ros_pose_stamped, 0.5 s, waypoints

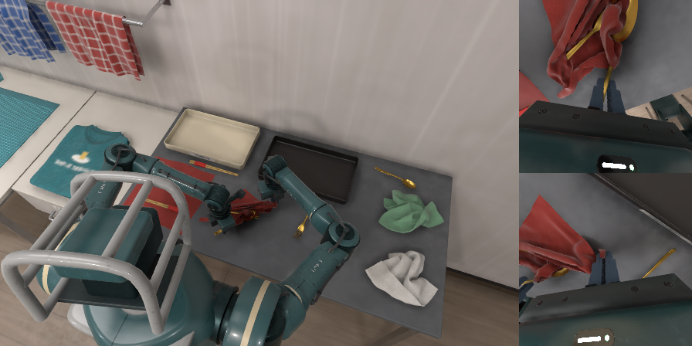R 510 -111 49, 0 -1 -100, 64 -77 1, 3. L 363 21 32, 1 0 -100, -66 -75 0, 8. Base. Camera -62 -287 1122, 52 21 -83, 34 -94 -3
right_pose: {position: {x: 0.5102, y: -0.1108, z: 0.0489}, orientation: {x: 0.941, y: 0.340, z: 0.000, w: 0.005}}
right_gripper: {position: 0.0031}
left_pose: {position: {x: 0.3628, y: 0.0213, z: 0.0324}, orientation: {x: 0.935, y: -0.354, z: 0.003, w: 0.001}}
left_gripper: {position: 0.0083}
base: {forward: 0.0000, left: 0.0000, turn_left: 0.000}

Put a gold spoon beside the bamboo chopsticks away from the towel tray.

right_pose: {position: {x: 0.5120, y: -0.1126, z: 0.0486}, orientation: {x: 0.940, y: 0.340, z: 0.000, w: 0.005}}
right_gripper: {position: 0.0049}
left_pose: {position: {x: 0.3599, y: 0.0234, z: 0.0324}, orientation: {x: 0.936, y: -0.353, z: 0.003, w: 0.001}}
left_gripper: {position: 0.0043}
base: {forward: 0.0001, left: -0.0001, turn_left: 0.000}
